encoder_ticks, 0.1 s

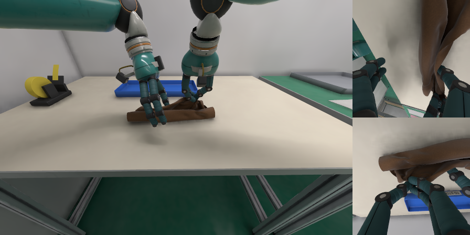R joints 95 41 -84 96 63 -72 -8, 553 -59 66, 39 -1 -92, 2 100 0, 0, tips 0 -7 146, 12 3 147, -12 3 147. L joints 80 39 -63 80 -83 82 50, 480 37 52, -24 -32 -92, 97 -10 -22, 108, tips 0 63 146, 12 -62 147, -12 -62 147. Torso joints 460. Base. Head 0 34. Camera 195 0 224, 83 0 -56, 0 -100 0
3126,2520,1087,3142,2770,1226,1961,0,0,-7,146,12,3,147,-12,3,147,2959,2489,1331,2955,1103,2980,2616,108,0,63,146,12,-62,147,-12,-62,147,460,0,0,2048,2049,2439

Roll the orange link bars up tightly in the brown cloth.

3125,2522,1087,3159,2766,1220,1974,0,0,17,133,12,-15,137,-12,-16,138,2959,2496,1333,2974,1103,2979,2629,108,0,63,146,12,-62,147,-12,-62,147,460,0,0,2048,2049,2439
